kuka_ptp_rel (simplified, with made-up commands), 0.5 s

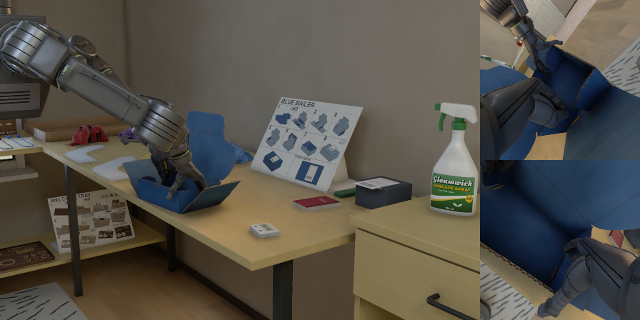R joints 53 32 -83 94 38 -71 63, 491 -96 35, -27 -6 -96, 96 8 -27, 81, tips 11 -18 99, 17 96 99, 5 99 99, -11 95 99, -24 93 82. L joints 89 30 -135 85 -29 14 92, 521 100 55, 18 1 -98, -7 100 0, 0, tips 14 -34 103, 17 -44 104, 3 -42 105, -10 -42 101, -23 -41 92. Torso joints 796. Base. Camera -226 -1433 478, 55 81 -21, 83 -56 0

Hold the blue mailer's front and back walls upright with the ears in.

R: PTP_REL {A1 5.88, A2 -4.43, A3 -7.93, A4 -2.76, A5 0.58, A6 -7.02, A7 0.56}
R: SET_thumb({thumb_x -0.4, thumb_y 2.8, thumb_z 1.6})
R: SET_index({index_x -0.1, index_y -2.1, index_z 1.5})
R: SET_middle({middle_x 0.3, middle_y -3.1, middle_z 2.1})
R: SET_ring({ring_x -0.2, ring_y -2.9, ring_z 1.1})
R: SET_little({little_x 0.0, little_y -2.0, little_z 1.0})
L: PTP_REL {A1 -0.21, A2 -0.15, A3 -0.10, A4 0.11, A5 -0.01, A6 -0.40, A7 0.00}
L: SET_index({index_x -0.8, index_y 1.7, index_z -0.7})
L: SET_little({little_x 0.0, little_y 1.0, little_z 0.0})
